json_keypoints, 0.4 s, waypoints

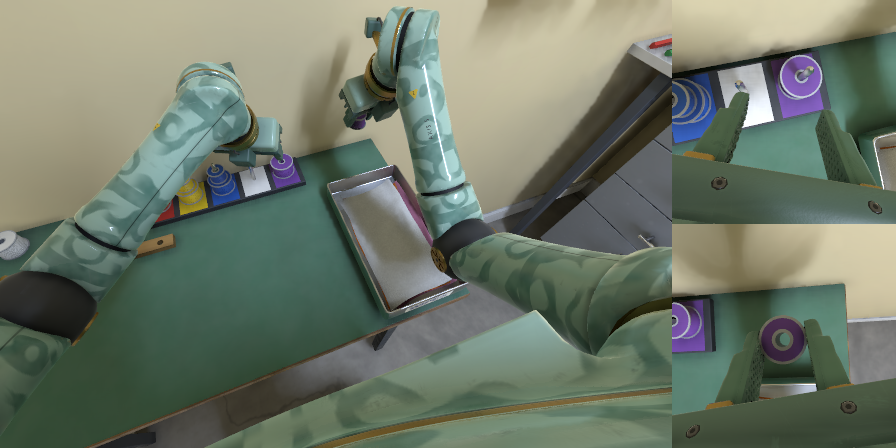R 595 -237 143, 49 7 -87, 15 -99 0, 34. L 589 -36 118, 46 -21 -86, -40 -92 1, 57. Base. Head -20 57. Camera 146 -24 524, 51 -19 -84, -35 -94 0
{"right": {"points": [536.2, -246.3, 247.1, 591.1, -210.7, 143.0, 599.4, -264.1, 143.1]}, "left": {"points": [534.4, -11.5, 221.6, 573.9, -71.4, 118.0, 604.8, -0.9, 117.6]}, "base": [0.0, 0.0, 0.000], "head": [-0.353, 1.001]}

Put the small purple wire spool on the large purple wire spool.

{"right": {"points": [541.6, -217.5, 247.3, 598.7, -197.3, 143.2, 602.2, -217.0, 143.2]}, "left": {"points": [527.1, 78.5, 222.4, 573.5, 24.9, 118.3, 594.6, 98.9, 118.0]}, "base": [0.0, -0.2, 0.000]}
